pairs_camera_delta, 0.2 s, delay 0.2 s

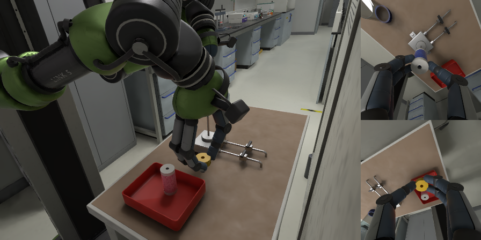R 41 63 370, 9 88 47, -80 35 -49, 15, tips 0 -17 144, 12 14 146, -12 17 146. L 73 -89 602, 9 88 47, 18 45 -87, 24, tips 0 20 144, 12 -20 146, -12 -22 146. Camera 410, -9 -88 -47

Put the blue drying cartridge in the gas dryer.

R: grip=-14 thumb thumb_x=+0 thumb_y=+15 thumb_z=-6 index index_x=+0 index_y=-12 index_z=-5 middle middle_x=+0 middle_y=-16 middle_z=-7 | L: position x=+2 y=+8 z=+4 grip=-15 thumb thumb_x=+0 thumb_y=-17 thumb_z=-6 index index_x=+0 index_y=+14 index_z=-5 middle middle_x=+0 middle_y=+15 middle_z=-5
